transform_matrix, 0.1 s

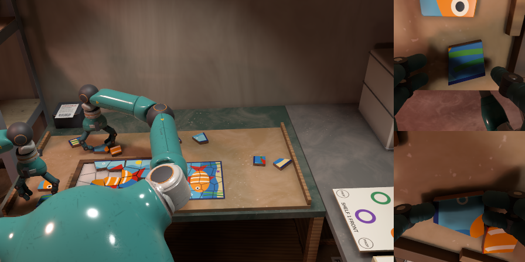R 647 -107 29, 1 1 -100, 9 -100 -1, 47, tips 0 -34 132, 12 30 131, -12 31 131. L 417 116 55, -1 0 -100, -39 -92 1, 70, tips 0 44 144, 12 -43 146, -12 -43 145. Base. Camera -664 -50 900, 79 -28 -55, -36 -93 -4
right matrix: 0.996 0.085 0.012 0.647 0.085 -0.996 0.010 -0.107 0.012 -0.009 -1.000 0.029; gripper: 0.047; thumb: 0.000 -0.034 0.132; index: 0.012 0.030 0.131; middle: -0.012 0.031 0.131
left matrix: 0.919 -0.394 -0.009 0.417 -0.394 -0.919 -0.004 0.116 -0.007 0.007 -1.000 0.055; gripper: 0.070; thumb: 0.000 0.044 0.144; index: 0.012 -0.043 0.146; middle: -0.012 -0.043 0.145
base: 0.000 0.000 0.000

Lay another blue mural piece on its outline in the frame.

right matrix: 0.996 0.085 0.012 0.647 0.085 -0.996 0.010 -0.106 0.013 -0.009 -1.000 0.036; gripper: 0.032; thumb: 0.000 -0.029 0.130; index: 0.012 0.026 0.130; middle: -0.012 0.028 0.130
left matrix: 0.919 -0.394 -0.009 0.417 -0.394 -0.919 -0.004 0.116 -0.006 0.007 -1.000 0.055; index: 0.012 -0.043 0.145; middle: -0.012 -0.042 0.145
